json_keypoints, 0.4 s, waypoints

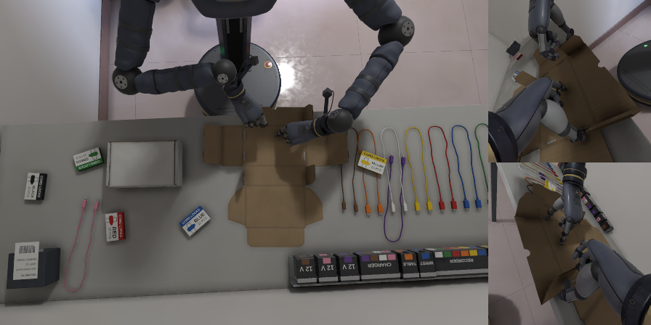R 425 31 849, 10 7 -99, 80 59 12, 30, tips 15 16 107, 16 78 108, 6 43 75, -10 40 66, -21 39 59. L 489 169 813, 0 0 -100, 3 100 0, 69, tips 15 11 122, 15 -103 125, 7 -43 74, -10 -40 66, -21 -39 59. Base. Camera 712 -41 1778, -14 2 -99, 9 100 1
{"right": {"points": [414.1, 22.0, 967.8, 405.5, 16.1, 845.7, 445.5, 45.5, 851.7], "thumb": [15.3, 15.8, 106.9], "index": [15.8, 78.2, 107.6], "middle": [6.2, 43.4, 74.5], "ring": [-10.0, 40.2, 66.4], "little": [-21.4, 39.0, 59.5]}, "left": {"points": [488.4, 169.2, 933.5, 490.2, 213.4, 813.4, 487.4, 124.4, 813.6], "thumb": [15.2, 10.9, 122.4], "index": [15.4, -102.9, 124.6], "middle": [6.6, -43.3, 74.5], "ring": [-9.8, -40.1, 66.0], "little": [-21.4, -39.2, 59.4]}, "base": [0.0, 0.0, 0.000]}

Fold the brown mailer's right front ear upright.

{"right": {"points": [417.7, 40.9, 942.4, 408.7, 36.3, 820.3, 450.7, 61.7, 826.2], "thumb": [15.8, 15.9, 106.8], "index": [15.7, 78.4, 107.7], "middle": [6.3, 43.5, 74.2], "ring": [-10.3, 40.3, 66.5], "little": [-21.5, 38.6, 59.3]}, "left": {"points": [488.6, 170.4, 923.3, 489.5, 209.5, 803.9, 487.0, 135.2, 802.7], "thumb": [14.2, 7.1, 123.1], "index": [16.0, -91.0, 127.5], "ring": [-10.0, -40.0, 65.6], "little": [-20.7, -38.6, 58.8]}}
